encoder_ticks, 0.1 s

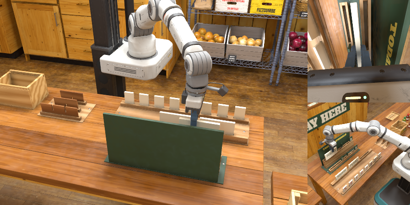R joints 52 56 50 0 74 -58, 507 -564 197, -1 0 -100, 11 -99 0, 9. Torso joints 546. Base. Camera 734 -1455 885, -32 77 -55, 93 38 -2
2634,2689,2614,2044,2891,1391,9,546,0,0,2048

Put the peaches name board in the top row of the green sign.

2636,2728,2545,2045,2916,1389,0,547,0,0,2048
